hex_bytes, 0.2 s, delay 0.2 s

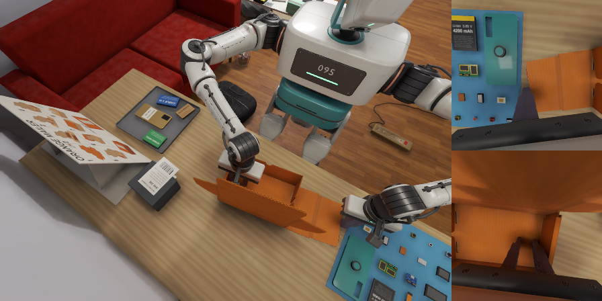R 43 720 259, 0 100 0, -91 0 41, 30. L 380 718 122, 1 100 -1, -92 1 39, 0. Base. Camera 735, 0 88 48, 100 0 0

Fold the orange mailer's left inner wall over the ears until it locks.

800800800800800800C4B81286D727800800800FF4800800800
